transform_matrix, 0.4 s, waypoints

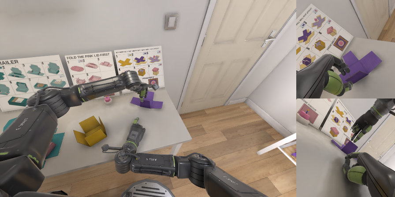R 408 102 783, 53 -8 -84, 83 -14 54, 0, tips 33 78 94, 29 110 121, 6 40 64, -10 37 59, -22 37 54. L 565 87 891, -3 1 -100, -99 16 3, 23, tips 15 -28 124, 24 -65 125, 6 -66 125, -10 -40 66, -21 -39 60. Base. Head 6 46. Camera 103 10 1372, 69 7 -72, 10 -99 0
right matrix: 0.159 0.831 0.533 0.408 0.987 -0.137 -0.081 0.102 0.006 0.539 -0.842 0.783; gripper: 0.000; thumb: 0.033 0.078 0.094; index: 0.029 0.110 0.121; middle: 0.006 0.040 0.064; ring: -0.010 0.037 0.059; little: -0.022 0.037 0.054
left matrix: -0.161 -0.986 -0.032 0.565 -0.987 0.161 0.007 0.087 -0.002 0.033 -0.999 0.891; gripper: 0.023; thumb: 0.015 -0.028 0.124; index: 0.024 -0.065 0.125; middle: 0.006 -0.066 0.125; ring: -0.010 -0.040 0.066; little: -0.021 -0.039 0.060
base: 0.000 0.000 0.000
head: 0.103 0.803

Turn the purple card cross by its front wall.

right matrix: 0.159 0.831 0.533 0.408 0.987 -0.136 -0.082 0.102 0.005 0.539 -0.842 0.782; thumb: 0.033 0.077 0.096; ring: -0.010 0.037 0.058; little: -0.022 0.037 0.055
left thumb: 0.015 -0.027 0.124; little: -0.021 -0.040 0.060
